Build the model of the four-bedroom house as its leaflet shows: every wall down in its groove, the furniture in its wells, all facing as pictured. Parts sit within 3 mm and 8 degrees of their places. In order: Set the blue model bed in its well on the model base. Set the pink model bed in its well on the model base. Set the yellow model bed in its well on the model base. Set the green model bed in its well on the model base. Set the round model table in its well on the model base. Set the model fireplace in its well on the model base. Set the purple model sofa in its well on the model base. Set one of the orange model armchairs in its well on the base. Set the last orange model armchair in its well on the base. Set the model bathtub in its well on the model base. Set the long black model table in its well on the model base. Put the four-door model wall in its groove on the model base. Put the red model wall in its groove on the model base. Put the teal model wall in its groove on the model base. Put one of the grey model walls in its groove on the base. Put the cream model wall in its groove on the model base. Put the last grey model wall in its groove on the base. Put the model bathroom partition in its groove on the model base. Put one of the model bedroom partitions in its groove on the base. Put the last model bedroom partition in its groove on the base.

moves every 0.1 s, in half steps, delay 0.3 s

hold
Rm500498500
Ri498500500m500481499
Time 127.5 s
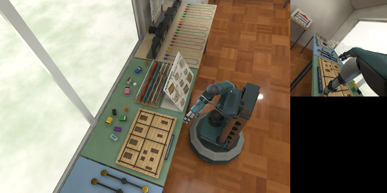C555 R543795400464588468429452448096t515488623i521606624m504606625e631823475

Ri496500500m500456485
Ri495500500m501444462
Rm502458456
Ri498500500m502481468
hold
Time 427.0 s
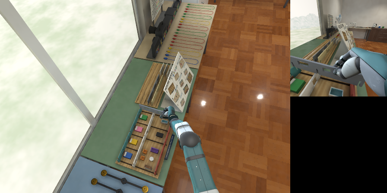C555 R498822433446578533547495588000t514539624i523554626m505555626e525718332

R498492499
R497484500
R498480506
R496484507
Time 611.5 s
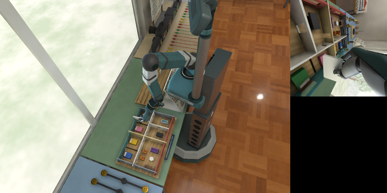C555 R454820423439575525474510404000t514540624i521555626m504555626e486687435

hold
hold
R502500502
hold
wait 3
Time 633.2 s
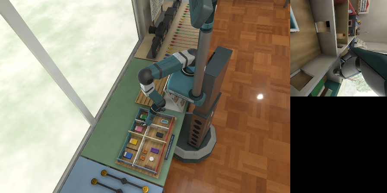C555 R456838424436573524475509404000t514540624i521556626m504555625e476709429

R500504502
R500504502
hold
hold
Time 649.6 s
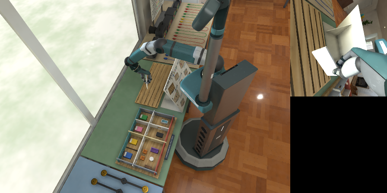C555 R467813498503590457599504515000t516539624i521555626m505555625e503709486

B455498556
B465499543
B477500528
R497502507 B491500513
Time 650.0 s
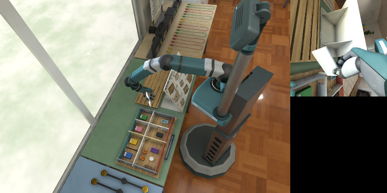C555 R472813454511590458594504534000t516539624i521555626m505555625e510709449

R498502511 B504500508
R498502509 B516501513
B528501524
R498500498 B539502532
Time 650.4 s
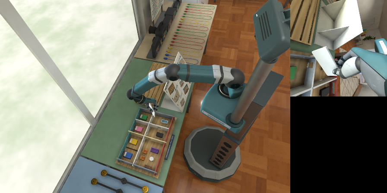C555 R478813434515590460591504542000t516539624i521555626m505555625e515709433

B549502538
B556503542
B562503545
R500500498 B565503546
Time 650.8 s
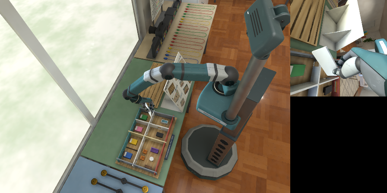C555 R469813435517590460588504547000t516539624i521555626m505555625e506709436

B567503546
B565503545
B561503543
B555503538
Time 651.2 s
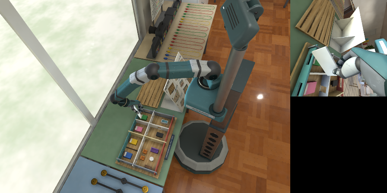C555 R447813432522590463581504558000t516539624i521555626m505555625e484709438

B547502532
B538502524
R502500502 B526501517
B514501508
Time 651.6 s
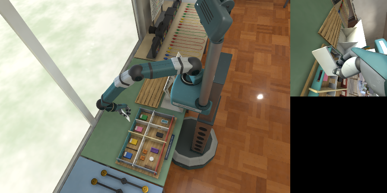C555 R425813427527590466573504568000t516539624i521555626m505555625e462709437

hold
hold
hold
hold
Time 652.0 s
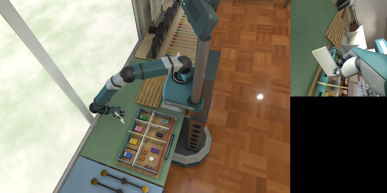C555 R415813424529590467569504572000t516539624i521555626m505555625e451709436

hold
R512500478500494500500 B500500500
R524502451500488500500
R536506421500480500500
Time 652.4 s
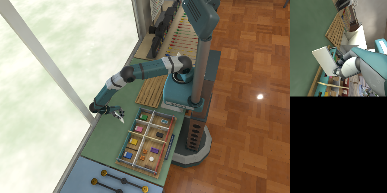C555 R415813424529590467569504572000t516539624i521555626m505555625e451709437

R545508400500474500500
R553508387500472502500
R555508388500472502500
R553508389500472500500
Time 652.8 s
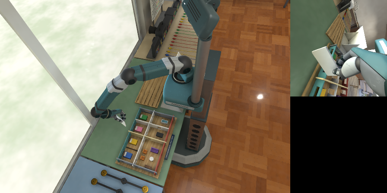C555 R420814415531590470563504578000t516539624i521555626m505555625e454708430

R550508395500472500500
R544508408500476500500
R535508425500482500500
R520514455500488500500
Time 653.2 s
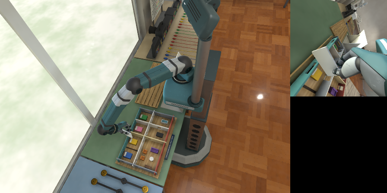C555 R432816390536591478545504589000t516539624i521555626m505555625e462710413

R508520479498494500500
R501516496
hold
hold
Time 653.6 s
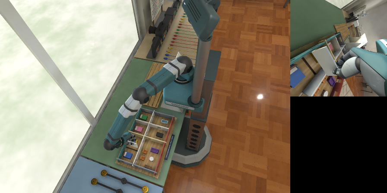C555 R440818373539591484532503595000t516539624i521555626m505555625e469717402

hold
hold
R500500502
R500502502498500502500
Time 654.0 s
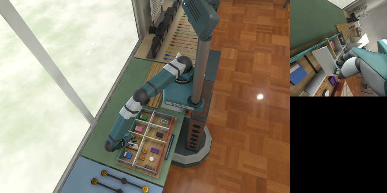C555 R440820373539591484531504595000t516539624i521555626m505555625e469719402

R500504502
R502506502
R500506500
R500506500
R500504500
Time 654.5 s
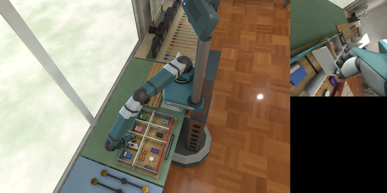C555 R440821373538591483531505595000t516539624i521555626m505555625e469718402

R498502502
R498502502
R500506500
R500508500
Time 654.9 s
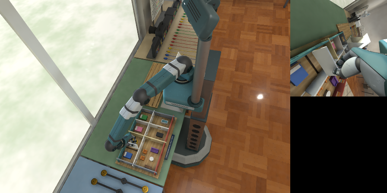C555 R440822373538591483531505595000t516539624i521555626m505555625e469719402

R500508500
R500508502
R498510502
R498512500
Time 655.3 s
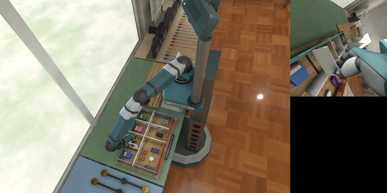C555 R440823373538591483531505595000t516539624i521555626m505555625e469720402

R498512500
R496512499
R496514501
R496514501
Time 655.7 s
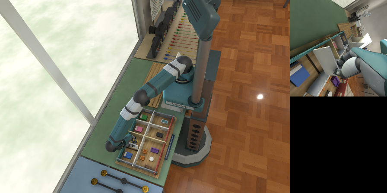C555 R440825373538591483531505595000t515539624i521554626m505555625e469722402

R498512500
R500510500
R500510500
R498512500
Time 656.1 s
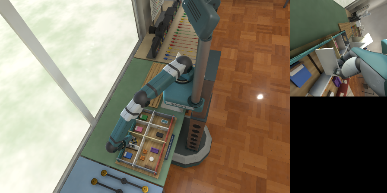C555 R440827373538591483531505595000t515539624i521554626m505555625e469725402

R498512500
R498512502
R498516502
R498500500
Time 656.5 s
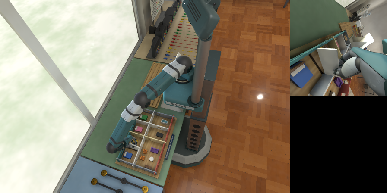C555 R440830373538591483531505595000t515539624i521554626m505555625e469727402

hold
hold
hold
hold
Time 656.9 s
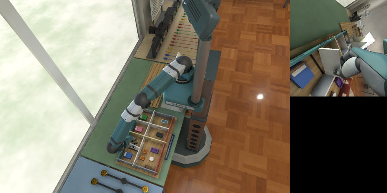C555 R440830373538591483531505595000t514539624i521555626m505555625e469728402

hold
R500490502
R500482502
R500478500
R500478500
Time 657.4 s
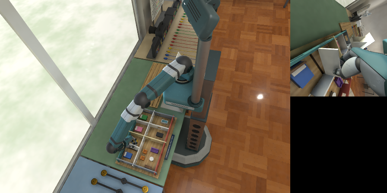C555 R440830373538591483531505595000t514539624i521555626m505555625e469728402

R500476500
R500478500
R502480500
R502480500
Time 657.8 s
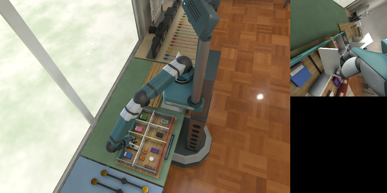C555 R440826373538591483531505595000t515539624i521555626m505555625e469723402

hold
R500496500
hold
hold
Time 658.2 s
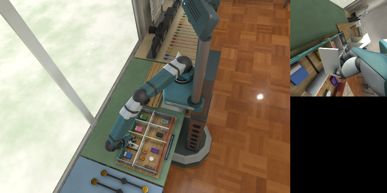C555 R440821373538591483531505595000t515539624i521555626m505555625e469719402

hold
R509496495502498498500
R518494491505496497500
R525494486507496497500
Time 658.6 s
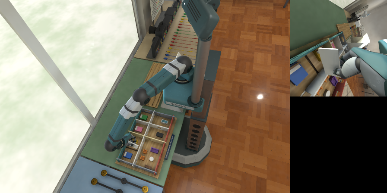C555 R440821373538591483531505595000t515539624i521555626m505555625e469719402

R527498484506496499500
R518504489504498499500
R509510495
R500512502
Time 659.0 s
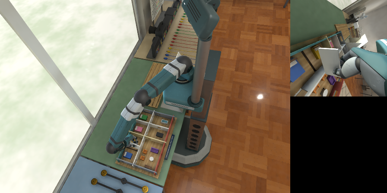C555 R444820371540591487529501596000t515539624i521555626m505555625e470719400

R495510503
R491506505500502500500
R489506504
R489508504500502500500
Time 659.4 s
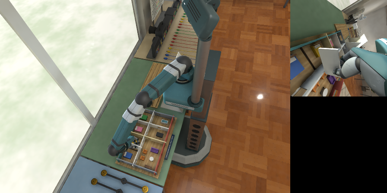C555 R446822370541591488528500596000t515539624i521555626m505555625e472722399

R491508505500502500500
R493508503
R493508503500502500500
hold
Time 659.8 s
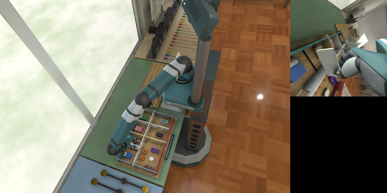C555 R443823371541590488529500596000t515539624i521555626m505554625e471724400

hold
hold
R502492498
R502482500
